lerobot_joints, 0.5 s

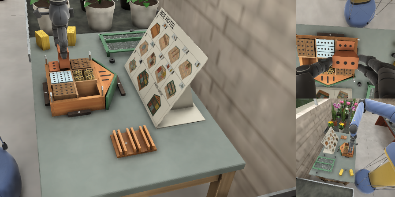R joints 92 55 -116 129 -71 -15 81, 528 -298 149, 0 0 -100, 16 99 0, 67, tips 0 -46 176, 15 44 175, -15 44 175. Torso joints 907. Base. Camera 281 -1409 754, 40 69 -60, 89 -45 7
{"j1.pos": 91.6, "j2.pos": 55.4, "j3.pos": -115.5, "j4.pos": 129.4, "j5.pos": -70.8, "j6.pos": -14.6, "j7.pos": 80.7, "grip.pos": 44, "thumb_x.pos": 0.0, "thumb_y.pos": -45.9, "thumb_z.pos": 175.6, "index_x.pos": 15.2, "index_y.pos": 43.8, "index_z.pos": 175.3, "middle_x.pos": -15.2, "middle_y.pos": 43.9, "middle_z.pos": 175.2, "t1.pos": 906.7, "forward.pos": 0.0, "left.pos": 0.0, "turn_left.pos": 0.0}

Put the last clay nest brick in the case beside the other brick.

{"j1.pos": 90.8, "j2.pos": 55.6, "j3.pos": -115.6, "j4.pos": 129.2, "j5.pos": -70.1, "j6.pos": -15.3, "j7.pos": 80.2, "grip.pos": 34, "thumb_x.pos": 0.0, "thumb_y.pos": -19.3, "thumb_z.pos": 168.8, "index_x.pos": 15.2, "index_y.pos": 23.8, "index_z.pos": 171.1, "middle_x.pos": -15.2, "middle_y.pos": 24.2, "middle_z.pos": 170.5, "t1.pos": 906.8, "forward.pos": 0.0, "left.pos": -0.1, "turn_left.pos": 0.0}
